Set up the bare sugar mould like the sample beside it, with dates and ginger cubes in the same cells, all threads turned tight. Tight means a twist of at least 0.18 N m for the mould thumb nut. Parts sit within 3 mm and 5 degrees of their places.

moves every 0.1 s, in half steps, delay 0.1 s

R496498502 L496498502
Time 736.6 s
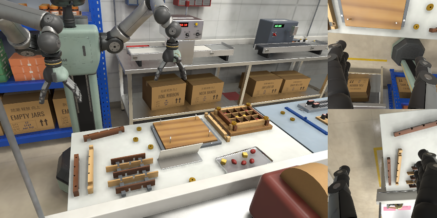C531 R396617454500600501596500529126t500425645i523574647m500574647r477574647e330533491 L515610514501600500404501471126t500576645i523426647m500426647r477426647e490527585

R496494502 L496494502
R497484500e506488499 L499482502e500486493
R499470502e504472498 L499468502e502470494
R498458503e504460498 L496456502e501458496
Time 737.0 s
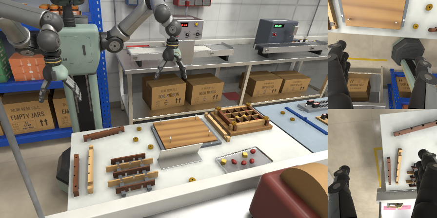C531 R396614454500600501596500529126t500425645i523574647m500574647r477574647e330531492 L515608514501600500404501471126t500576645i523426647m500426647r477426647e490526585

R496448502e504456501 L496448502e497454493
R496444502e506454505 L496442502e493452493
R498450503e506458502 L497448500e496456492
R496460502e506462499 L498458503e500460493
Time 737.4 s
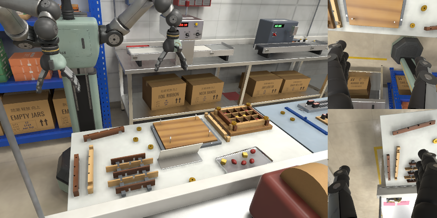C531 R396603454500600501596500529126t500425645i523574647m500574647r477574647e330521492 L514597514501600500404501471126t500576645i523426647m500426647r477426647e489516585

R497462500e504462498 L499462502e502462494
R499458502e506462499 L497460500e502460494
R498458503e506462499 L496456502e500460493
R496458502e506462499 L496456502e499460494
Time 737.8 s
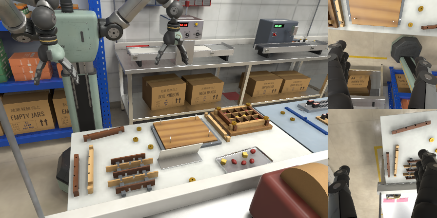C531 R397594454500600501596500529126t500425645i523574647m500574647r477574647e330512492 L515588514501600500404501471126t500576645i523426647m500426647r477426647e489507585

R496460502e504464498 L496458502e499460494
R497462500e504464498 L496462502e502462494
R496474502e504470495 L498474503e506468495
R496488502 L499486502e505484494
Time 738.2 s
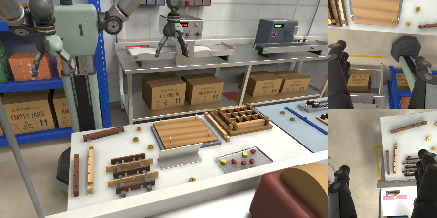C531 R396586454500600501596500529126t500425645i523574647m500574647r477574647e330503492 L514580514501600500404501471126t500576645i523426647m500426647r477426647e489498585

hold
R497498500
hold
hold
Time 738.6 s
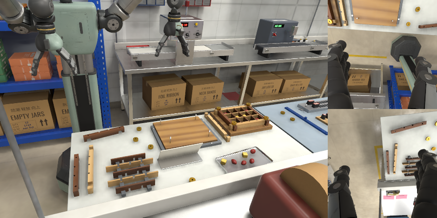C531 R397585454500600501596500529126t500425645i523574647m500574647r477574647e330501491 L515579514501600500404501471126t500576645i523426647m500426647r477426647e490496585

hold
hold
L499498504500498500500
L501496508497494500500
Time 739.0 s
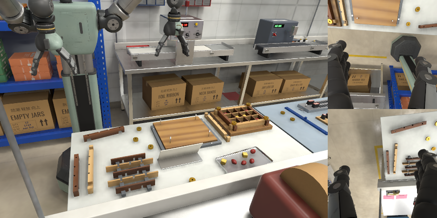C531 R396585454500600501596500529126t500425645i523574647m500574647r477574647e330501491 L515579515501600500404501471126t500576645i523426647m500426647r477426647e490496585

L502494511497490500500
L503492517499486502500
L506492519498482503500e501500513
L508492520495480504500e501500518
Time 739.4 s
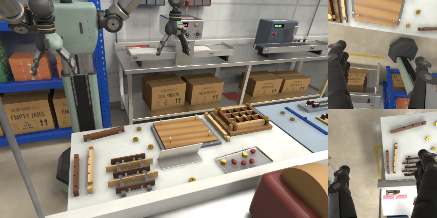C531 R396585454500600501596500529126t500425645i523574647m500574647r477574647e330501491 L516578517500600499407499463126t500576645i523426647m500426647r477426647e491497588

L510492524495478504500e505504524
L509492529496474505500e506508526
L509494529495470506500e506510529
L509494531494468508500e508512533
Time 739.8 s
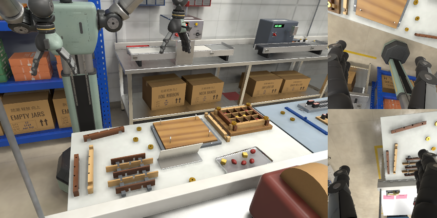C531 R396585454500600501596500529126t500425645i523574647m500574647r477574647e330501491 L518577522496600495416494446126t500576645i523426647m500426647r477426647e492498594

L508496533493466510500e509514536
L505498534495464511500e509518536
L504502535495462514500e510522537
L503504534494460515500e511524540
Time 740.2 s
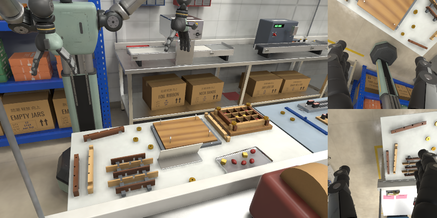C531 R396585454500600501596500529126t500425645i523574647m500574647r477574647e330501491 L520577528490599488434485426126t500576645i523426647m500426647r477426647e493501604

L499506532495458516500e511528540
L496510529496458519500e512532538
L493514527496458522500e513536537
L490516525497456525500e513540537
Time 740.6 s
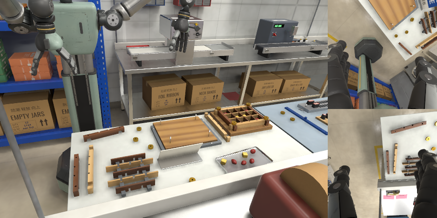C531 R396585454500600501596500529126t500425645i523574647m500574647r477574647e330501491 L520580534482596480463474411126t500576645i523426647m500426647r477426647e496508614

L486518519498458526500e515544533
L481520513500460527500e516548529
L477522508502460531500e517550525
L472522502503460534500
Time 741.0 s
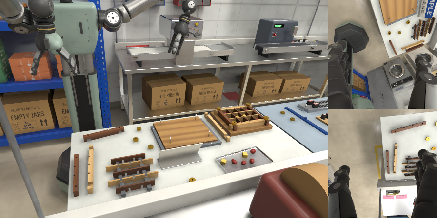C531 R396585454500600501596500529126t500425645i523574647m500574647r477574647e330501491 L517585537470591471499470405126t500576645i523426647m500426647r477426647e499518623

L466520495504462535500
L463520490507466535500
L456518485509468536500e520560502
L452516480510470537500e522564494
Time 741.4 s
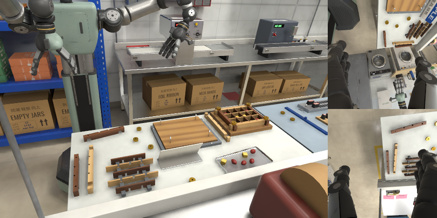C531 R396585454500600501596500529126t500425645i523574647m500574647r477574647e330501491 L510589535456582465533478408126t500576645i523426647m500426647r477426647e502529627

L450512474513472537500e521560488
L445510470516476536500e521556481
L439504465519480536500e523552472
L434502462520484534500e521548464
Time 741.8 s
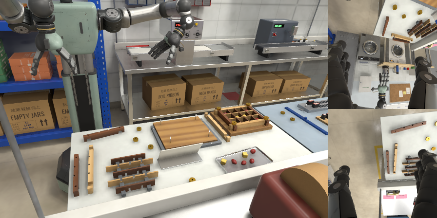C531 R396585454500600501596500529126t500425645i523574647m500574647r477574647e330501491 L498592529442572463554500416126t500576645i523426647m500426647r477426647e506542626

L429500458520490530500e525548456
L423496456521494525500e524542446
L419494458522498524500e521532441
L416490459523500519500e518522434
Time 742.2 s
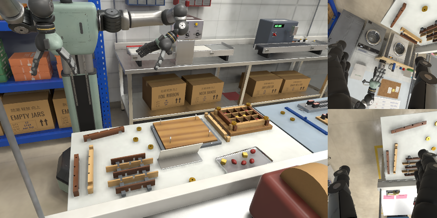C531 R396585454500600501596500529126t500425645i523574647m500574647r477574647e330501491 L482591519430565470557526422126t500576645i523426647m500426647r477426647e511552617

L417488464525502513500e514516433
L418484470526504509500e513504431
L419480476528504506500e509492427
L424480482529502501500e505482432
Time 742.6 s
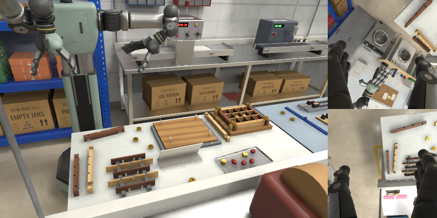C531 R396585454500600501596500529126t500425645i523574647m500574647r477574647e330501491 L464589512424563484553545429126t500576645i523426647m500426647r477426647e514555602

L426480486528502498500e503472435
L431480492527500493500e499470437
L439482495528498488500e495462439
L446486500528496486500e491456444
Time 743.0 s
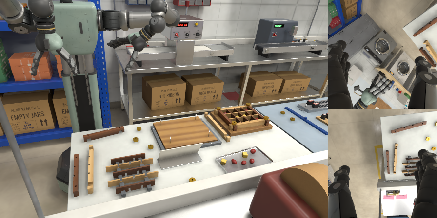C531 R396585454500600501596500529126t500425645i523574647m500574647r477574647e330501491 L449585510427569498556557440126t500576645i523426647m500426647r477426647e514550588

L453484503527494483500e488448449
L460486508525492479500e485442457
L467488511525490476500e481438461
L475490511522488476500e478440469
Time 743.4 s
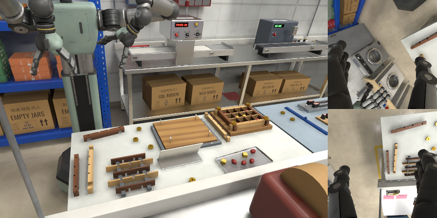C531 R396585454500600501596500529126t500425645i523574647m500574647r477574647e330501491 L441583511439578508568558456126t500576645i523426647m500426647r477426647e512538578

L481492513520486475500e474438474
L488492513519484474500e474438478
L492490514517482473500e471438482
L495492514517480473500e469440488
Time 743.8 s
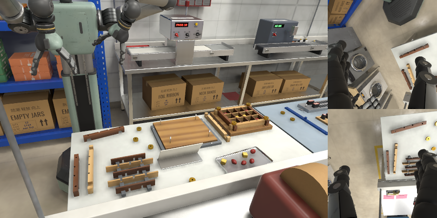C531 R396585454500600501596500529126t500425645i523574647m500574647r477574647e330501491 L439581514454587514583548473126t500576645i523426647m500426647r477426647e507525573

L501492513514480473500e469442492
L505490514512480474500e470446498
L508490513510478475500e469448502
L511490513509478477500e469452505
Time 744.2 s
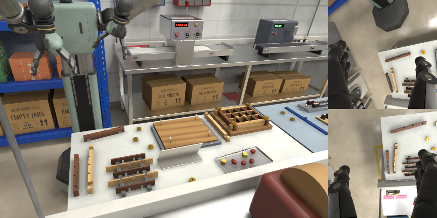C531 R396585454500600501596500529126t500425645i523574647m500574647r477574647e330501491 L440580516469594516594532492126t500576645i523426647m500426647r477426647e500512572

L513490512506478477500e469454505
L512490511505480479500e471460506
L512490511504482481500e473464507
L512490511503482482500e474466508
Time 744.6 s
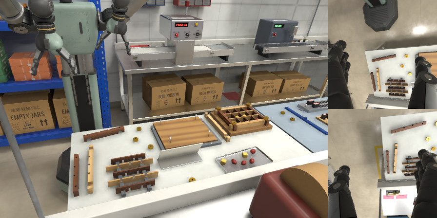C531 R396585454500600501596500529126t500425645i523574647m500574647r477574647e330501491 L444578519482597516598516510126t500576645i523426647m500426647r477426647e494503575

L510490510503482485500e477470508
L510490510502484487500e478476506
L509492509501488488500e481480506
L507492507500490490500e482482504
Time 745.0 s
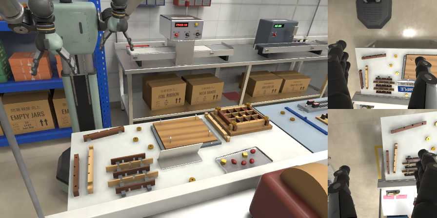C531 R396585454500600501596500529126t500425645i523574647m500574647r477574647e330501491 L448576520491598515597506523126t500576645i523426647m500426647r477426647e489497578

L505494506500490493500e486486502
L504496505502492494500e488490499
L499496504501496496500
L498496503
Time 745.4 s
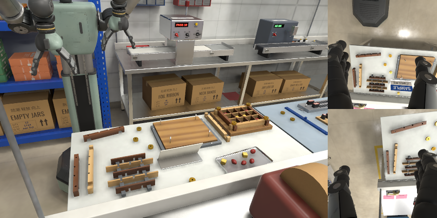C531 R396585454500600501596500529126t500425645i523574647m500574647r477574647e330501491 L450575521495599515596500529126t500576645i523426647m500426647r477426647e486494579

hold
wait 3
L496498502
L493498503
hold
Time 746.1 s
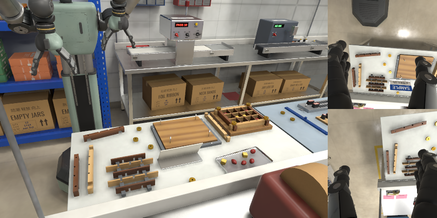C531 R396585454500600501596500529126t500425645i523574647m500574647r477574647e330501491 L449575521495599515596500529126t500576645i523426647m500426647r477426647e486493579

hold
hold
R479496512503500500500
R458492524504500501500
R438488531506500502500e447480508
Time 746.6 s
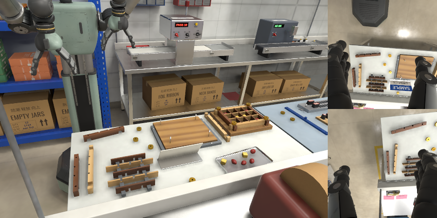C531 R395585455499600502596500529126t500425645i523574647m500574647r477574647e329501491 L449575521495599515596500529126t500576645i523426647m500426647r477426647e486493579

R422484540506500502500e435470517
R408482549506500502500e417476519
R397480556506500502500e403484518 L498498503
R394480557509500501500e400490522
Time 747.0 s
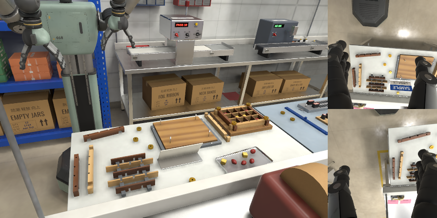C531 R379582464498600505596500529126t500425645i523574647m500574647r477574647e313496495 L449575522495599515596500529126t500576645i523426647m500426647r477426647e486493579

R392480557509500501500
R393482556508500503500
R396480555506500505500
R409482550508500503500e427498543
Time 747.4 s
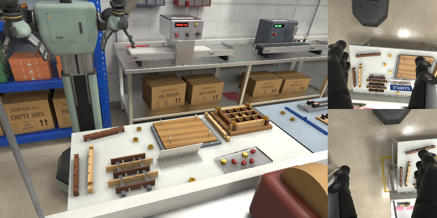C531 R356578476498599510596499529126t500425645i523574647m500574647r477574647e289495501 L449575522495599515596500529126t500576645i523426647m500426647r477426647e486493579

R424486544508500503500e444490550
R440488535e459492542
R457490525
R476494512
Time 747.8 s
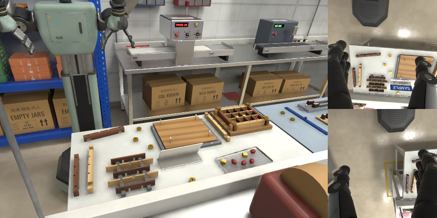C531 R339575486496599515596499529126t500425645i523574647m500574647r477574647e275494511 L449575522495599515596500529126t500576645i523426647m500426647r477426647e486493579

hold
hold
hold
hold
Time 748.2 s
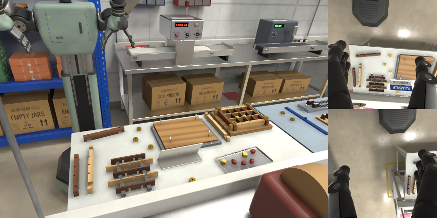C531 R336575487496599515596500529126t500425645i523574647m500574647r477574647e272495513 L449575521495599515596500529126t500576645i523426647m500426647r477426647e486493579

hold
R499498504
R498496506
hold
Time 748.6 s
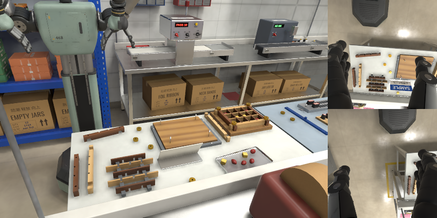C531 R336574487496599515596500529126t500425645i523574647m500574647r477574647e272495513 L449575522495599515596500529126t500576645i523426647m500426647r477426647e486493579

hold
hold
B501502500
B503506500
B506513500
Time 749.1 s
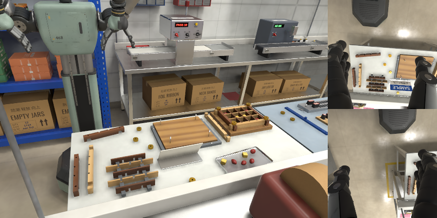C531 R336574488496599515596500529126t500425645i523574647m500574647r477574647e273495513 L449574521495599515596500529126t500576645i523426647m500426647r477426647e486493579

B509521500
B511528500
R510498503 B514534501
B517540501
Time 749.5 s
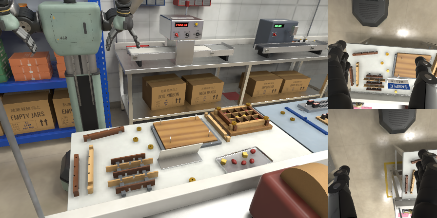C531 R344574487496599515596500529126t500425645i523574647m500574647r477574647e282494512 L457574520496599515596500529126t500576645i523426647m500426647r477426647e495493578

B519545500
B521550500
B523554500
B525558501
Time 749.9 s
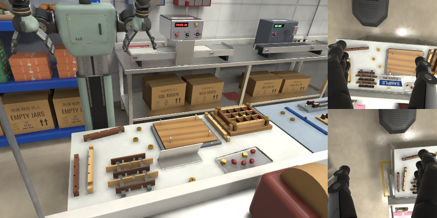C531 R366574484496599515596500529126t500425645i523574647m500574647r477574647e303495510 L479574518496599515596500529126t500576645i523426647m500426647r477426647e517493576

B525560501
B526563501
B527565500
B527564500
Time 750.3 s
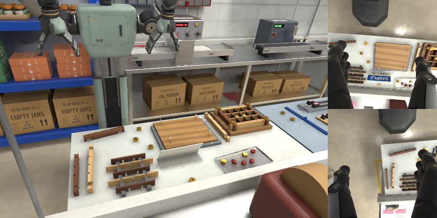C531 R396574481496599515596500529126t500425645i523574647m500574647r477574647e332495507 L508575516495599515596500529126t500576645i523426647m500426647r477426647e546493574

B527563501
B527564501
B526561500
B525559500
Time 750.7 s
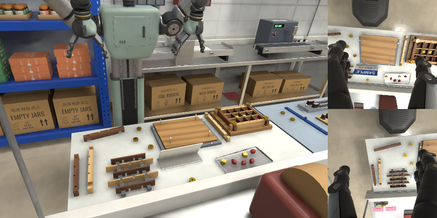C531 R427574478495599515596500529126t500425645i523574647m500574647r477574647e363495503 L539575513495599515596500530126t500576645i523426647m500426647r477426647e576493571

B524557501
B522553501
B520547501
B518542500
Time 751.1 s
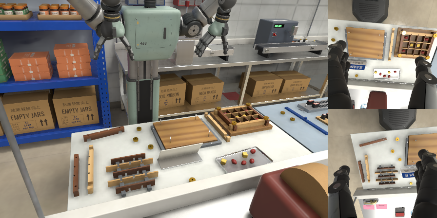C531 R454574476495599515596500530126t500425645i523574647m500574647r477574647e390495501 L567575510495599515595500530126t500576645i523426647m500426647r477426647e603493568

B515536500
B512530500
B510523500
B507517500
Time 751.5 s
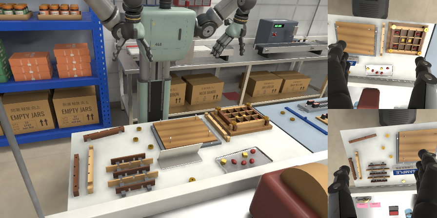C531 R472574474495599515595500530126t500425645i523574647m500574647r477574647e408495499 L585575509495599515595500530126t500576645i523426647m500426647r477426647e621493567

B504510500
hold
hold
hold
